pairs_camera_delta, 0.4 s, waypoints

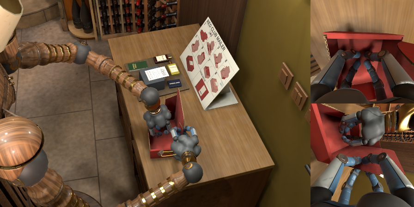R 119 127 1688, -9 -49 86, 68 -66 -31, 8, tips 0 -15 176, 14 -3 171, -1 12 173, -12 1 174. L 34 129 1852, 20 56 80, 57 -73 37, 23, tips 0 21 179, 22 0 179, -1 -21 179, -21 0 179. Base. Camera 2329, 0 -64 -77

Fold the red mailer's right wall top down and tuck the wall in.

R: position x=-5 y=+17 z=-14 rotation rx=+0.3 ry=+0.5 rz=+0.2 grip=+4 thumb thumb_x=+0 thumb_y=-3 thumb_z=+0 index index_x=+3 index_y=+0 index_z=+1 middle middle_x=+0 middle_y=+3 middle_z=+0 ring ring_x=-1 ring_y=+0 ring_z=+0 | L: position x=-1 y=+8 z=+7 rotation rx=-0.2 ry=+0.1 rz=-0.1 grip=+28 thumb thumb_x=+0 thumb_y=+0 thumb_z=+0 index index_x=+7 index_y=+0 index_z=+3 middle middle_x=-3 middle_y=-28 middle_z=+9 ring ring_x=+0 ring_y=+0 ring_z=+0 | base forward=+0 left=+0 turn_left=+0.0
